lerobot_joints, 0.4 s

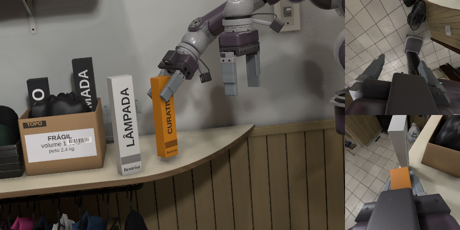R joints -30 57 0 62 61 39 -88, 567 253 184, 18 75 -64, 97 -23 1, 40. L joints 23 -2 3 131 0 48 -24, 295 292 221, 0 0 -100, 0 -100 0, 94. Torso joints 995. Camera -343 1411 449, 59 -78 -21, -81 -58 -9
{"right_j1.pos": -30.5, "right_j2.pos": 56.9, "right_j3.pos": 0.0, "right_j4.pos": 61.7, "right_j5.pos": 60.9, "right_j6.pos": 39.2, "right_j7.pos": -88.3, "right_grip.pos": 42, "left_j1.pos": 23.5, "left_j2.pos": -2.4, "left_j3.pos": 2.8, "left_j4.pos": 131.4, "left_j5.pos": 0.0, "left_j6.pos": 48.1, "left_j7.pos": -23.5, "left_grip.pos": 100, "t1.pos": 995.0}

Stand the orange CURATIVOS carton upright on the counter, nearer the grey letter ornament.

{"right_j1.pos": -30.5, "right_j2.pos": 56.8, "right_j3.pos": -0.2, "right_j4.pos": 61.6, "right_j5.pos": 60.5, "right_j6.pos": 39.4, "right_j7.pos": -87.8, "right_grip.pos": 41, "left_j1.pos": 23.5, "left_j2.pos": -2.3, "left_j3.pos": 2.9, "left_j4.pos": 131.4, "left_j5.pos": 0.0, "left_j6.pos": 48.1, "left_j7.pos": -23.5, "left_grip.pos": 100, "t1.pos": 995.0}
